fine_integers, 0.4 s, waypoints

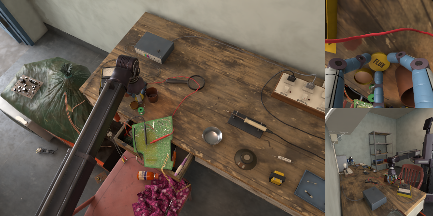R 559 816 15, 0 0 -100, 91 -42 0, 36, tips 0 -25 146, 23 13 146, -24 14 146. Camera 631 169 1059, 2 47 -88, 97 -22 -10
55902,81555,1482,26429,16961,2,3626,0,-2475,14612,2294,1299,14581,-2366,1358,14604

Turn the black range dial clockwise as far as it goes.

56149,81701,1482,27416,15310,-6,2142,0,-2029,14467,1740,1024,14387,-1833,916,14404
